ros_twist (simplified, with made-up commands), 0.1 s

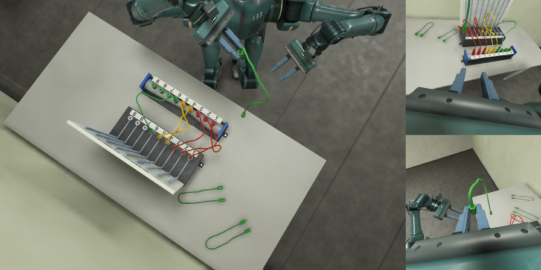R 430 -55 546, 50 73 -46, 82 -57 0, 15. L 403 117 327, 45 -64 -62, -82 -58 0, 34. Base. Camera 746 -135 1187, -13 -1 -99, -4 100 0

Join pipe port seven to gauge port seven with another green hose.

right_twist: {linear: {x: 0.000, y: 0.000, z: 0.000}, angular: {x: 0.00, y: 0.00, z: 0.00}}
right_gripper: {position: 0.000}
left_twist: {linear: {x: 0.000, y: 0.000, z: 0.000}, angular: {x: 0.00, y: 0.00, z: 0.00}}
left_gripper: {position: 0.034}
cmd_vel: {linear: {x: -0.107, y: -0.162}, angular: {z: 0.01}}
